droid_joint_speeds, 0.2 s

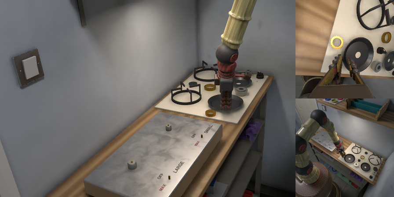R joints -5 12 50 100 -59 22 40, 495 -50 54, 12 -32 -94, 33 -88 34, 20. Torso joints 299. Base. Camera 86 1131 699, 51 -74 -43, -84 -53 -10

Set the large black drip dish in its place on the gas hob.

[0.05, 0.09, 0.13, -0.16, -0.13, -0.03, 0.09, 0.85, 0.000, 0.000, 0.000, 0.00]
